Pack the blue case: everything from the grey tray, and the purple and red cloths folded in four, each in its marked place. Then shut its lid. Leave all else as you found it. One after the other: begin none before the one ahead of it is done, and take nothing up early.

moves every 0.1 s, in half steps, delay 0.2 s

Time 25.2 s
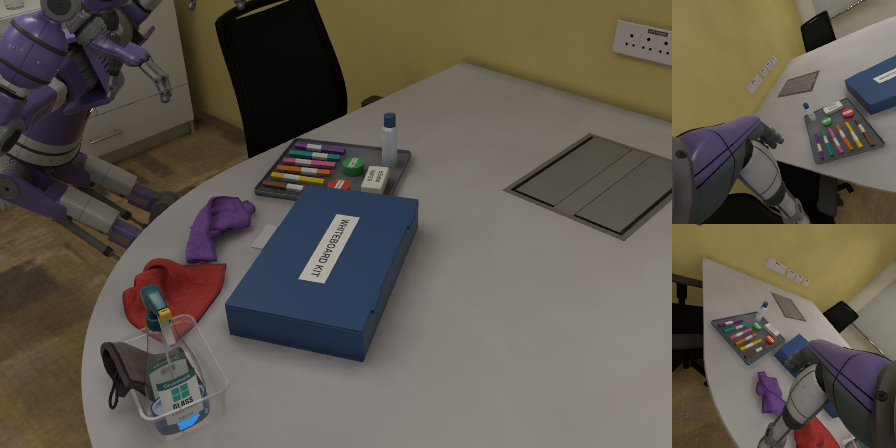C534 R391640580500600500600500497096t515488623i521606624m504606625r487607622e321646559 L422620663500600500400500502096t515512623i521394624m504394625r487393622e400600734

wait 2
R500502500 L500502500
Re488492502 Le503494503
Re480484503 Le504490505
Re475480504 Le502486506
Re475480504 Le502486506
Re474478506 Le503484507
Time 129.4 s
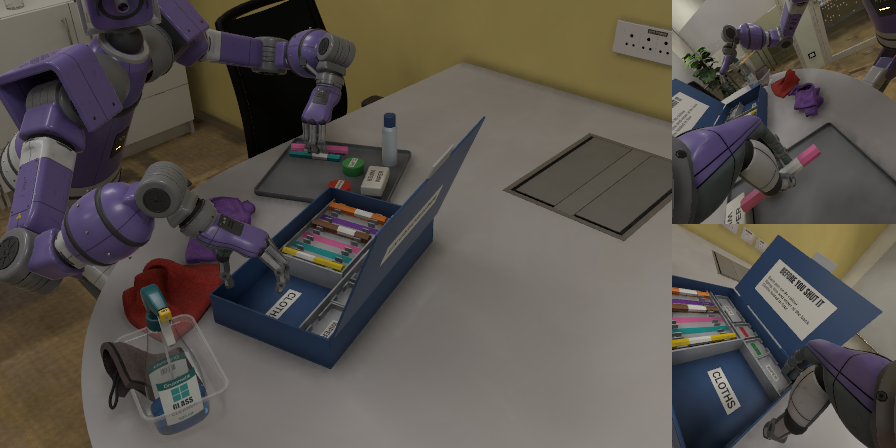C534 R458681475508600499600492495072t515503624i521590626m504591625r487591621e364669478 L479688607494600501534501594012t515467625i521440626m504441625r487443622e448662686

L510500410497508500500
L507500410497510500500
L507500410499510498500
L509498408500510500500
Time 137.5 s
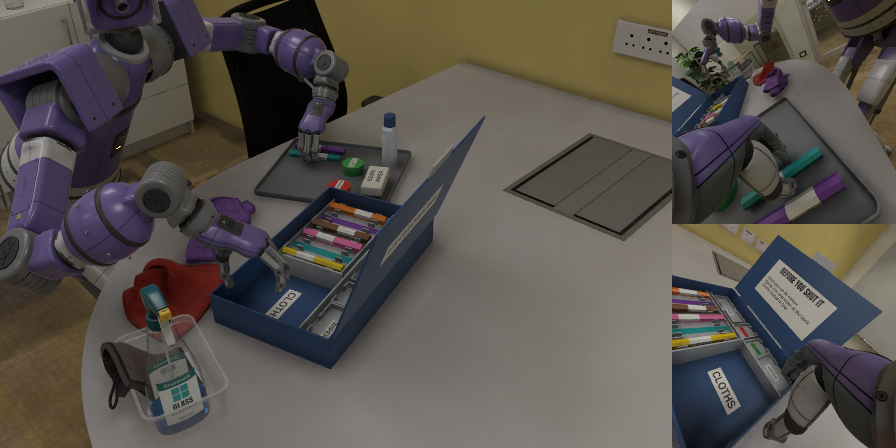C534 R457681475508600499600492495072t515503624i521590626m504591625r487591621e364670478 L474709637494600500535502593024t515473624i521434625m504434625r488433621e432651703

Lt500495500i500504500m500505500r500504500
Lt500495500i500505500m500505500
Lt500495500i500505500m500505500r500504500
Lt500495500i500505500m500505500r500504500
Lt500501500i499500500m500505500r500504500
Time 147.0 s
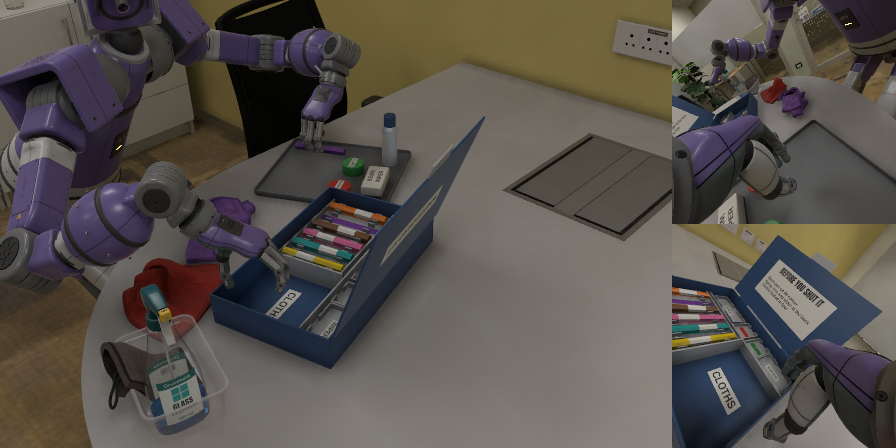C534 R458681475508600499600492495072t515503624i521590626m504591625r487591621e364670478 L478691619494600498544504590023t514472625i521435625m504434625r487433621e445660690

L497504589502496499500
L498512584503496500500t501501500
L499538560
L499564534502498499500
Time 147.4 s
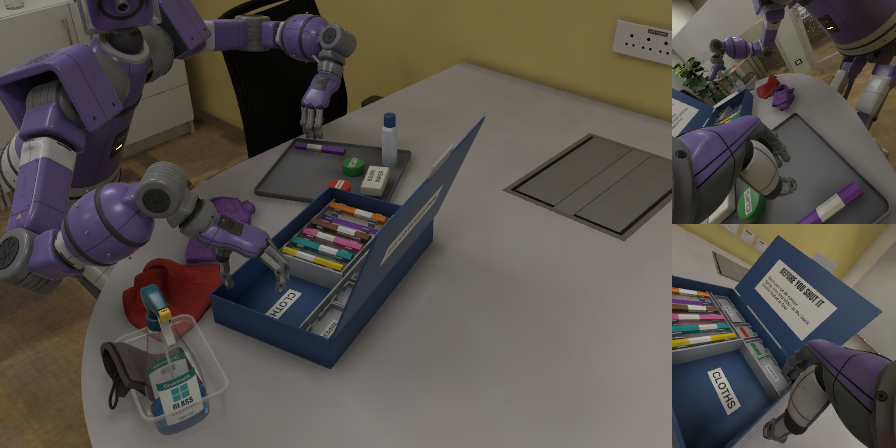C534 R457681475508600499600492495072t515503624i521590626m504591625r487591621e364670478 L477692638494600500541503591023t514472625i521434625m504434625r487433621e435649702

L498568514
L499552506
L500534500
L500524500
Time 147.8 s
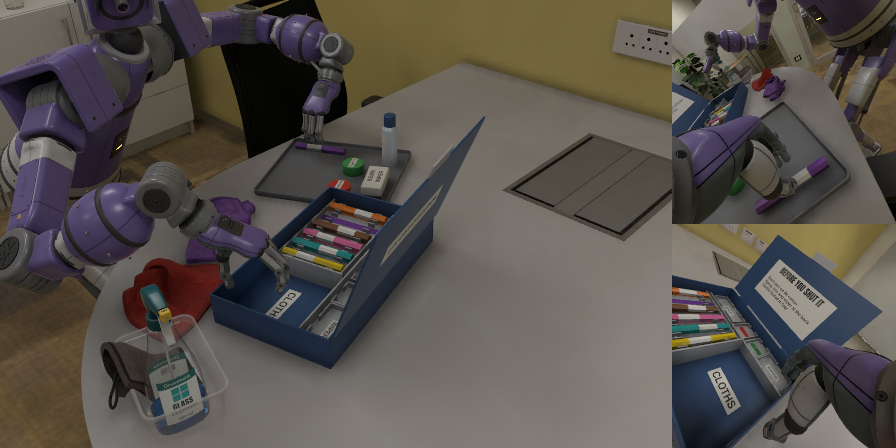C534 R458681475508600499600492495072t515503624i521590626m504591625r487591621e364670478 L477702646495600500540502592024t515473625i521434625m504434625r487433621e431646705

L500516500
L500510500
hold
hold
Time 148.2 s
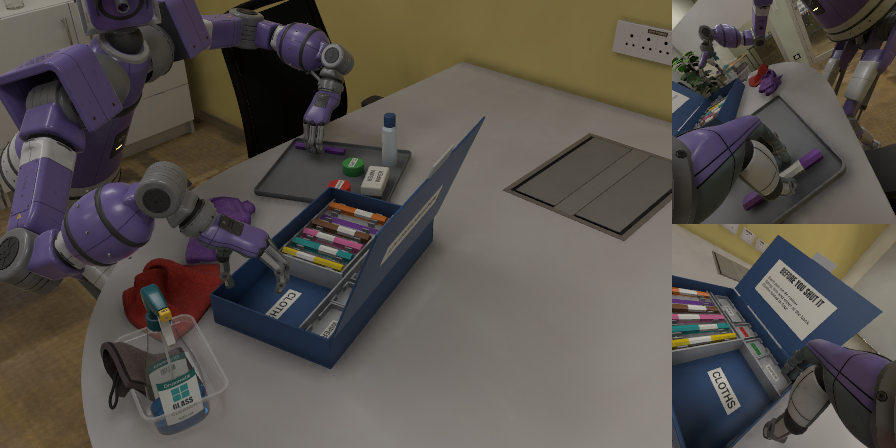C534 R458681475508600499600492495072t515503624i521590626m504591625r487591621e364670478 L477708647495600500540502592024t515473625i521434625m504434625r487433621e431649704

hold
L500502500
hold
L502502499
hold
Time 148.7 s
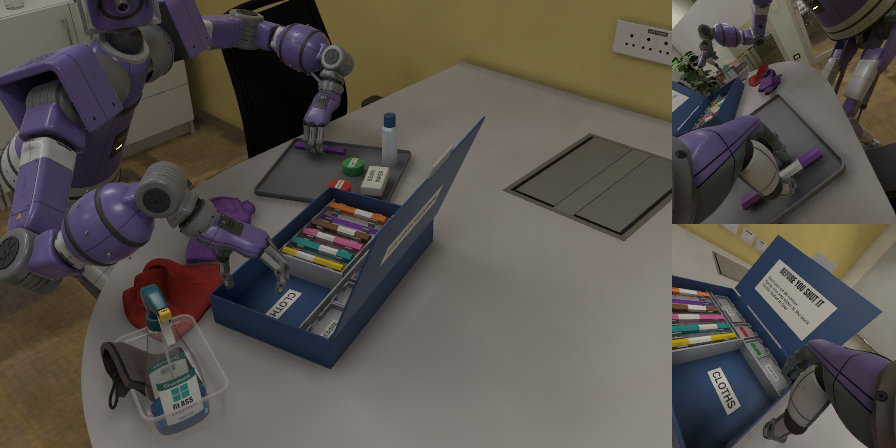C534 R457681475508600499600492495072t515503624i521590626m504591625r487591621e364670478 L477709647495600501540502592024t515473625i521434625m504434625r487433621e431649704

hold
hold
Lt500494500i500505500m500505500r500505500
hold
Li500505500m500505500r500505500
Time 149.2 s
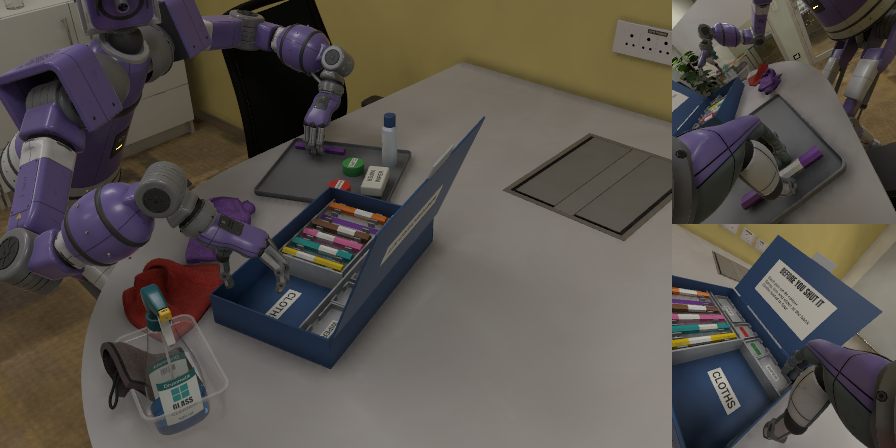C534 R457681475508600499600492495072t515503624i521590626m504591625r487591621e364670478 L477709646495600501540502592024t515473625i521434625m504434625r487433621e431650704

Lt500495500i500505500m500506500r500505500
Lt500499500i500501500r500505500
Lt500497499i500502499m500501499r500506500
Lt500491497i500504498m500501498
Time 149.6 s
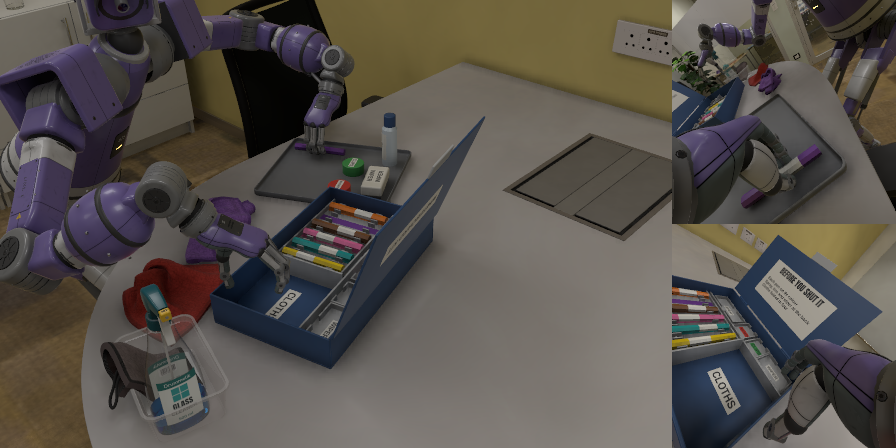C534 R457681475508600499600492495072t515503624i521590626m504591625r487591621e364670478 L477709646495600500540502592014t515468625i521439626m504440626r487440622e431650704

Lt501485495i500507498m500502498r500502500
Lt501484495i500508498r501502499
Li499509497m501503499r501503499
hold
